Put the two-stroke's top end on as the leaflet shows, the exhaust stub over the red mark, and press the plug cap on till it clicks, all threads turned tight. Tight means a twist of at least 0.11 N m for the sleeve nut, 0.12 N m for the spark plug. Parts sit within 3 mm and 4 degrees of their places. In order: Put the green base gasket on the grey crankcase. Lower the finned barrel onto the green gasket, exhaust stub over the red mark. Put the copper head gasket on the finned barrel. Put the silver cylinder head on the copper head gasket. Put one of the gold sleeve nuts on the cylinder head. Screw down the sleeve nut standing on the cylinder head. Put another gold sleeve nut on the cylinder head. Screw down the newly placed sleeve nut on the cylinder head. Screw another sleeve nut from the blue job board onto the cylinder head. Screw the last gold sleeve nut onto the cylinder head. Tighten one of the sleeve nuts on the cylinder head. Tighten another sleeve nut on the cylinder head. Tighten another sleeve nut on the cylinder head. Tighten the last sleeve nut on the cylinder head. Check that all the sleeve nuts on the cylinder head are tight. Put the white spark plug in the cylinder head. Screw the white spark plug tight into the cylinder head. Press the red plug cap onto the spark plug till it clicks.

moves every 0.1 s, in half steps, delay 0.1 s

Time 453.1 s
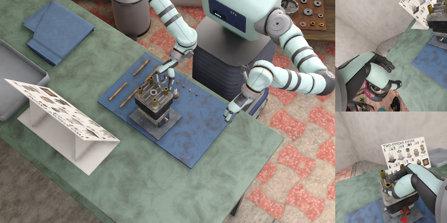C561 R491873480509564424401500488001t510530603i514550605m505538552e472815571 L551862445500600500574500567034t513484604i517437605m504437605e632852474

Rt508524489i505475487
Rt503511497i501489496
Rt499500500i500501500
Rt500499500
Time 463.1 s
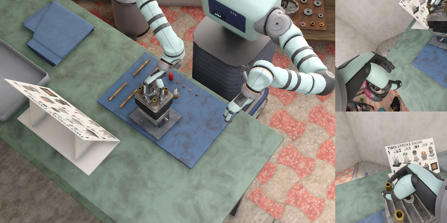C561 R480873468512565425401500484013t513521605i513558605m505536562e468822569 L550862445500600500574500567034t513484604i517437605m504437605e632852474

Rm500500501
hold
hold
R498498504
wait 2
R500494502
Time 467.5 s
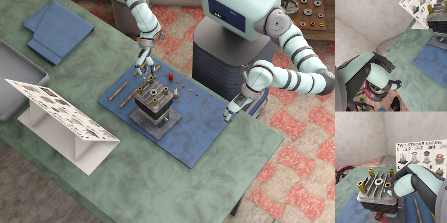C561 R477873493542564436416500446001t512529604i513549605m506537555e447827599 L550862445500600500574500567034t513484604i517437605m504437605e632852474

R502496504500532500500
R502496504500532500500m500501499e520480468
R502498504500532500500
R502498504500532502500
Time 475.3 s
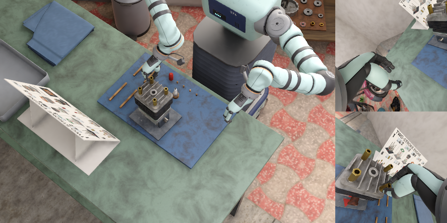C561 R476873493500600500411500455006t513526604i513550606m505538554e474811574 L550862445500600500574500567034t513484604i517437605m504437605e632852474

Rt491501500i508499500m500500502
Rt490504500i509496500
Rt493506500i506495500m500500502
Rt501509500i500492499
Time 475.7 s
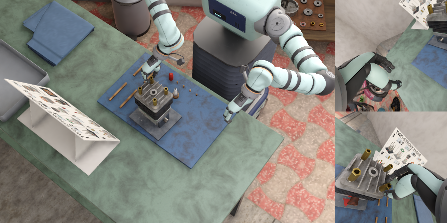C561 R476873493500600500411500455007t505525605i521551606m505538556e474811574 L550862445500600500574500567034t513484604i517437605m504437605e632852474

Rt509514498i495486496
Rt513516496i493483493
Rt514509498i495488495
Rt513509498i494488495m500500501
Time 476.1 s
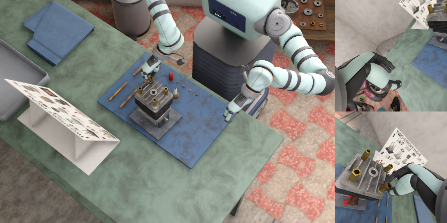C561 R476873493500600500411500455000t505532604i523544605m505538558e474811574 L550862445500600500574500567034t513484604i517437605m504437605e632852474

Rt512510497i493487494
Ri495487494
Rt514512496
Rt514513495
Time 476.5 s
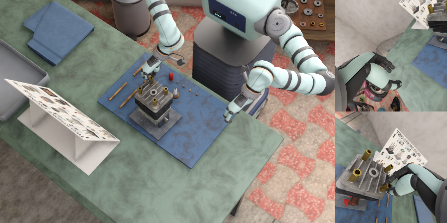C561 R476873492500600500411500454000t504531604i518546606m505538558e474811573 L551862445500600500574500567034t513484604i517437605m504437605e632852474

Rt514514495
Rt514515495
Rt514515495i498485493
Rt506497501i498503500
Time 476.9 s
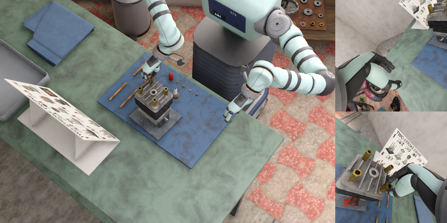C561 R476873492500600500411500454000t504531604i518546606m505538558e474811574 L550862445500600500574500567034t513484604i517437605m504437605e632852474

Rt505494501i501504500
Rt502493500i503505500
Rt499496500i504503500
Rt496500500i506500500
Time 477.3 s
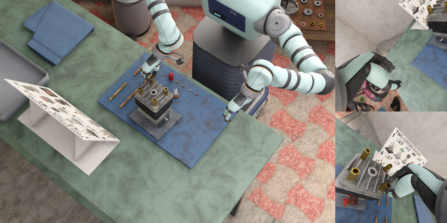C561 R476873493500600500411500455006t508526604i516551606m505538558e474811574 L550862446500600499574500567034t513484604i517437605m504437605e632852474

Rt494503500i507497500
Rt494504500i506496500
Rt499507500i501494499
Rt507511499i496489497
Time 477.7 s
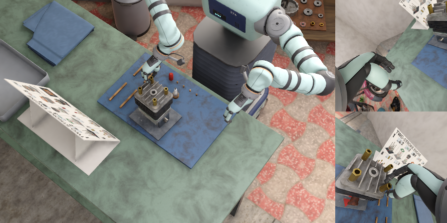C561 R476873493500600500411500455005t503526604i523550606m505538558e474811574 L550862445500600500574500567034t513484604i517437605m504437605e632852474

Rt512515497i493484494
Rt514510498i494487495
hold
Ri496488495
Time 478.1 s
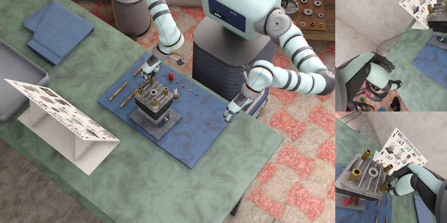C561 R476873492500600500411500455000t505531604i520546606m505538558e474811574 L551862445500600500574500567034t513484604i517437605m504437605e632852474

Rt513510497i497488495
Rt514511497
Rt514512496i498487494
Rt514513496
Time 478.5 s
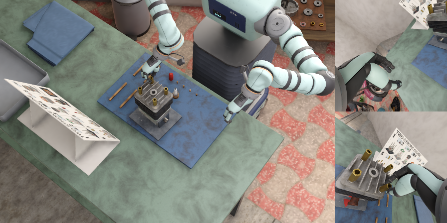C561 R476873492500600500411500454000t505531604i519546606m505538558e474811574 L550862445500600500574500567034t513484604i517437605m504437605e632852474

Rt514513495i498486493
Ri496486493
Rt509514495i495485493
Rt506507498i496491496
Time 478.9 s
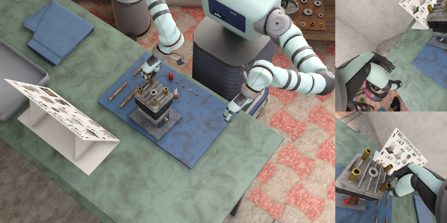C561 R476873493500600500411500455000t505531604i518547606m505538558e474811574 L550862445500600500574500567034t513484604i517437605m504437605e632852474

Rt503498500i500501499
Rt502493501i499506500
Ri500504500
Rt504495501i498503500
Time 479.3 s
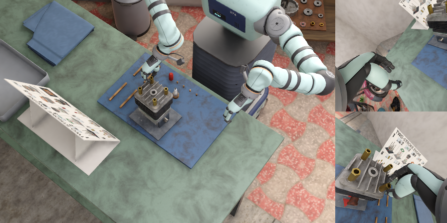C561 R476873493500600500411500455005t506527604i519551605m505538558e474811574 L550862445500600500574500567034t513484604i517437605m504437605e632852474

Rt505497500i496502500
Rt505498500i495501500
Rt499500500i501500500
Rt500501500i500501500m500499502
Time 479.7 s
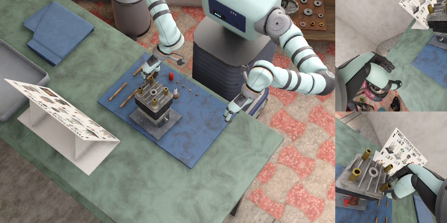C561 R476873493500600500411500455010t512523604i514553606m505538558e474811573 L550862445500600500574500567034t513484604i517437605m504437605e632852474

Rt501501500i498501500m500499503
Rt503502500i497500500m500499503
Rt502506500i498496500m500499502
Ri500494500
Rt500501500i500494500
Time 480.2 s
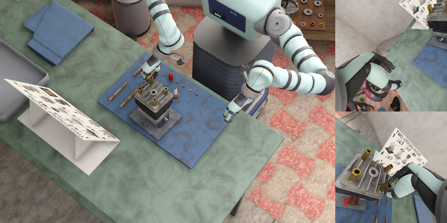C561 R476873493500600500411500455006t512526605i513552606m505537562e474811574 L550862445500600500574500567034t513484604i517437605m504437605e632852474

Ri500495500
Rt501511497i502490497
Rt503523491i504479490m500500498
Rt504533484i506471482m500500497
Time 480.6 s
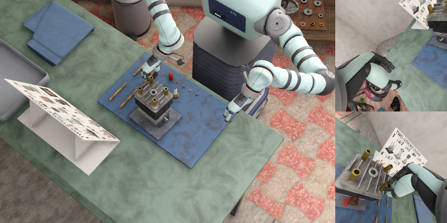C561 R476873493500600500411500455003t513526605i513548606m505536562e474811574 L550862445500600500574500567034t513484604i517437605m504437605e632852474

hold
Rt504532484i506471483m500500497
hold
Rm500500497
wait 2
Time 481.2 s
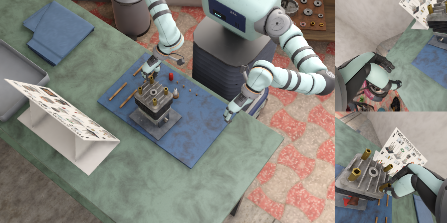C561 R476873493500600500411500455002t513528604i513548605m505537557e474811573 L550862445500600500574500567034t513484604i517437605m504437605e632852474

Rm500500498
hold
hold
Rm500500498
hold
hold
hold
Rm500501499
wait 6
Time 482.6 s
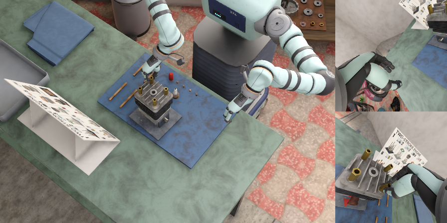C561 R476873493500600500411500455002t513528604i513548605m506538553e474811573 L550862445500600500574500567034t513484604i517437605m504437605e632852474

hold
hold
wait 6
R500496502500504500500
R500496502500508500500
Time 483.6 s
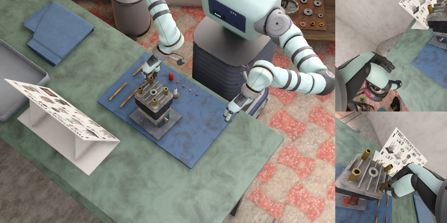C561 R476873493500600500411500455002t513528604i513548605m506538553e474811573 L550862445500600500574500567034t513484604i517437605m504437605e632852474

R500496504498508500500
R500496504498506500500
R500496504500508500500
R500496504500508500500
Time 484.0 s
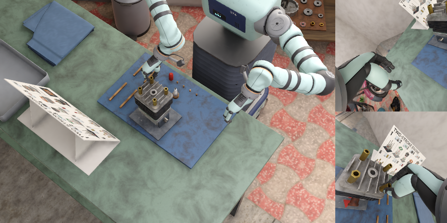C561 R476873493500600500408500460002t512528604i513548605m506538553e475811573 L550862445500600500574500567034t513484604i517437605m504437605e632852474

R500496504500508500500
R500496504500508500500
R500496504500506500500
R500496504500506500500
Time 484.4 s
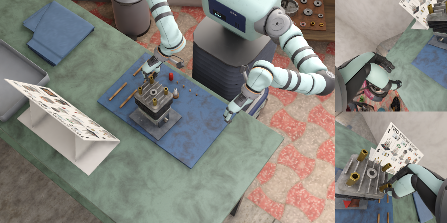C561 R476873493500600500406500466002t511528604i513548605m506538553e477811571 L550862445500600500574500567034t513484604i517437605m504437605e632852474

R500496504500508500500
R500496504500508500500
R500496504500508500500
R500496504500508500500
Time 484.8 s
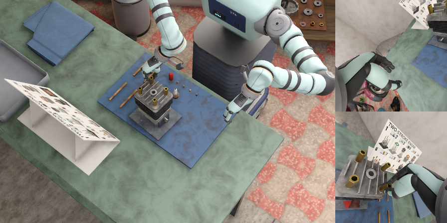C561 R476873493500600500404500471002t510528604i514548605m506538553e478811570 L550862445500600500574500567034t513484604i517437605m504437605e632852474

R500496504500508500500t508532484
R500496504498506500500
R500496504498506500500
R500496504500508500500
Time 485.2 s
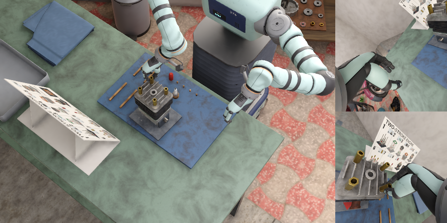C561 R476873493500600499403500477002t510528604i514548605m506538553e479811569 L550862445500600500574500567034t513484604i517437605m504437605e632852474

R500496504500508500500
R500496504500508500500
R500496506500508500500t510532484
R500496506500508500500
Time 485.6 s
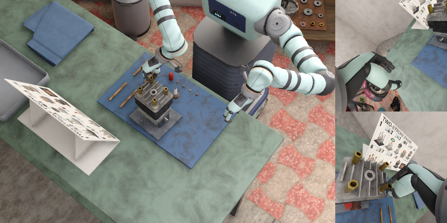C561 R476873493500600500401500483001t509528604i514548605m506538553e480811568 L550862445500600500574500567034t513484604i517437605m504437605e632852474

R500496504500508500500
R500496504500508500500
R500496506500508500500t512532484
R500496506500508500500
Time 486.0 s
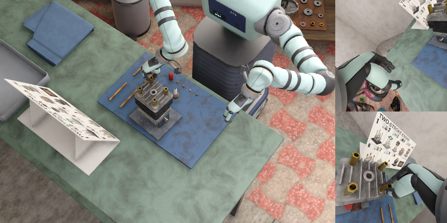C561 R476873493500600500401500489001t509529604i514548605m506538553e482811567 L550862445500600500574500567034t513484604i517437605m504437605e632852474

R500496504500506500500
hold
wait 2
Rt509522491i503481491
Rt502505499i500495499
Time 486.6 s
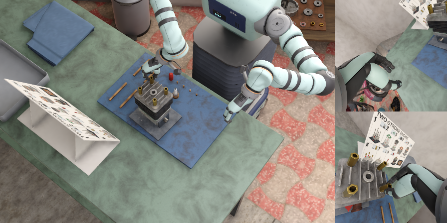C561 R476873493500600500400500492002t509528604i514548605m506538553e482811566 L550862445500600500574500567034t513484604i517437605m504437605e632852474

Rt500499500i500501500
Rt500499500i500501500
Rt501498500i500501500
Rt501498500i500502500
Rt502494500i499506500m500500502
Rt503492500i499512499m500497504
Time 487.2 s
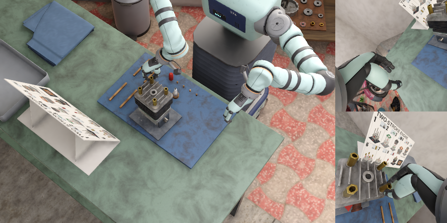C561 R476873493500600500400500492007t509525604i514551606m506538553e482811566 L550862445500600500574500567034t513484604i517437605m504437605e632852474

Ri499509499m500498506
Rt502496500m500499506
Ri500501500m500501505
Rt501500500m500501504
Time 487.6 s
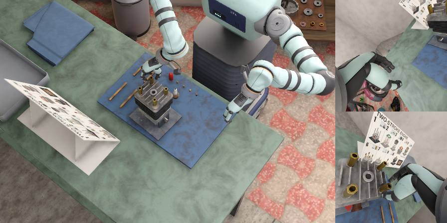C561 R476873493500600500400500492017t511518604i513561605m506535558e482811566 L550862445500600500574500567034t513484604i517437605m504437605e632852474

hold
hold
hold
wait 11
R500498504500486500500
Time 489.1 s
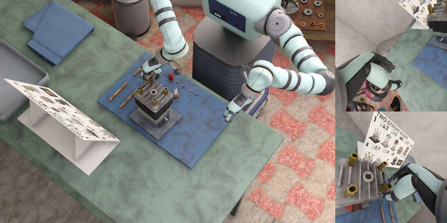C561 R476873493500600500400500492018t512518604i513561605m506536562e482811566 L550862445500600500574500567034t513484604i517437605m504437605e632852474

R500498504500474500500
R500496504498470500500
R498496504498468500500
R498496504500468500500
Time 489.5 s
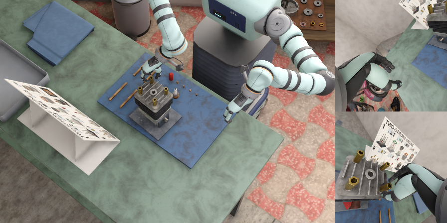C561 R476873493499600499404499473018t512518604i513561605m506536562e479811569 L550862445500600500574500567034t513484604i517437605m504437605e632852474

R500496502500468500500
R500498502500468500500
R500498504500468498500
R500496504500468498500
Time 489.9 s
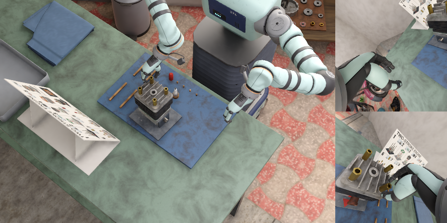C561 R476873493500600500415500447018t512518604i513561605m506536562e472811575 L550862445500600500574500567034t513484604i517437605m504437605e632852474

R500496502500470500500
R500498502500470500500
R500498504500470500500
R500498504500482500500
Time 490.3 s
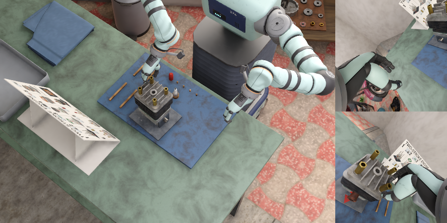C561 R476873493500600500430500429018t512518604i513561605m506536562e467812579 L550862445500600500574500567034t513484604i517437605m504437605e632852474

hold
hold
Rt501503500i500498500
R498496504t501505500i500496500
R498496504
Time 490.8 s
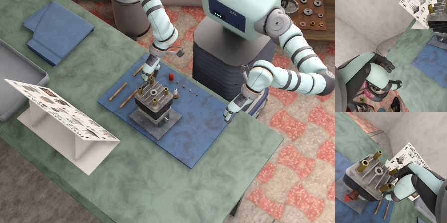C561 R476873493500600500431500427015t513520604i513559605m506536562e467813579 L551862445500600500574500567034t513484604i517437605m504437605e632852474

Rt500504500i500496500
Rt500504500i500496500
Ri500496500
Rt500503500i500496500
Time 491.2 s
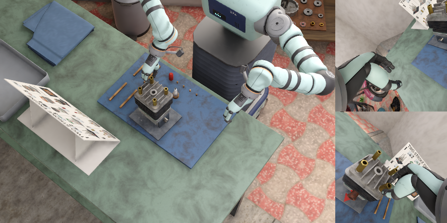C561 R476873493500600500431500427008t513525604i513554605m506536562e467813579 L550862445500600500574500567034t513484604i517437605m504437605e632852474

Rt500499500i500496500
Ri500496500
Ri500496500
Rt500505499i500495499
Rt501515496i502487495m500500498
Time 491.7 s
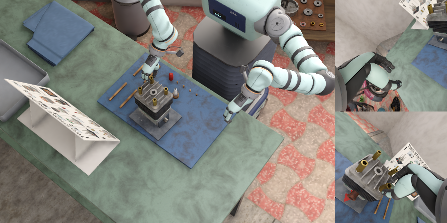C561 R476873492500600500431500427006t513525604i513550605m506536562e467813579 L550862445500600500574500567034t513484604i517437605m504437605e632852474

Rt501515495i502487494m500500497
Ri502488495
Rt501515495i502486495m500500497
Rt501515495
Rt502516495i503485494m500500497
Rt502517495i503484494
Rt502517494i503484493m500500497
Rt502520492i503481491
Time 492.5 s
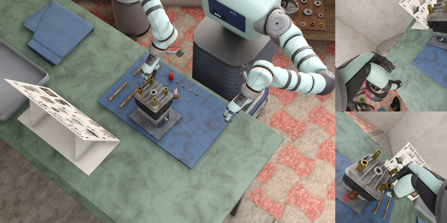C561 R476873493500600500431500427003t513527604i514549605m506537557e467813579 L550862445500600500574500567034t513484604i517437605m504437605e632852474

Rt503523490i504478489m500500498
Rt503524490i504477489m500500498
Rt504527488i505475486m500501498
R502496502t506528487i506473485
hold
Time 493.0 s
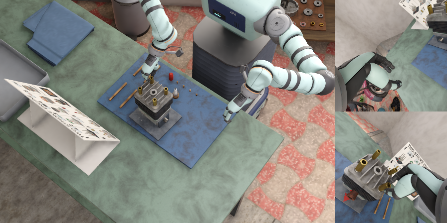C561 R476873493500600500431500427000t510529603i514547604m506537554e467813579 L550862446500600500574500567034t513484604i517437605m504437605e632852474

Rt508527487i506473485
R504496502500498500500t508527487
hold
R508496502
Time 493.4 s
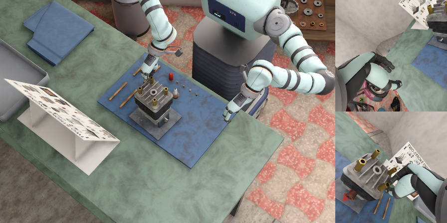C561 R475873493500600500431500427000t508539600i514544604m506538553e466813580 L550862446500600500574500567034t513484604i517437605m504437605e632852474

R508494508t507512494i505477486
R506492508
Ri505477486
R506496506t507511494
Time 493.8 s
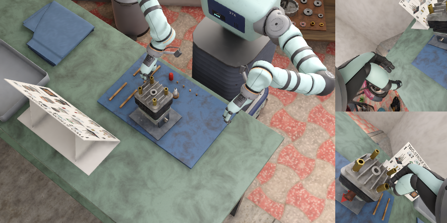C561 R474873492500600500432500427000t508547597i515541603m506538553e466813580 L550862445500600500574500567034t513484604i517437605m504437605e632852474

R502496504i505477485
Rt508512493i505477485
hold
hold
